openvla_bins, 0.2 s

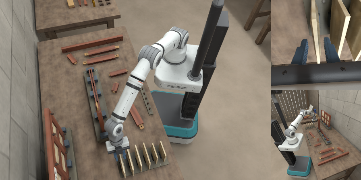R -78 353 1239, 10 80 59, 96 -23 15, 30. Base. Camera 1334, 0 -57 -82

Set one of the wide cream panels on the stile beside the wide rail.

130 141 137 128 128 128 71 128 128 128
